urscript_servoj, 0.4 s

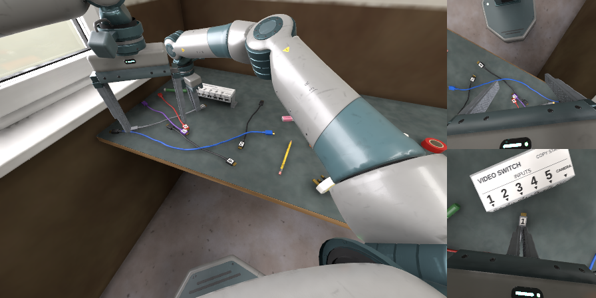R joints 104 4 -119 50 -69 81 -71, 785 -84 817, 5 -13 -99, -93 -38 0, 7. L joints 109 23 -82 108 112 -99 88, 500 52 986, 0 0 -100, 0 100 0, 128. Torso joints 529. Camera 132 -21 1252, 64 -19 -75, -28 -96 0
servoj([1.8088, 0.0673, -2.0820, 0.8723, -1.2017, 1.4084, -1.2431]) # right
rq_move(241) # right
servoj([1.9054, 0.4091, -1.4241, 1.8895, 1.9527, -1.7318, 1.5348]) # left
rq_move(0) # left
set_torso([0.529])

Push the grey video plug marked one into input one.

servoj([1.8211, 0.0543, -2.0159, 0.8302, -1.2341, 1.4182, -1.6757]) # right
rq_move(255) # right
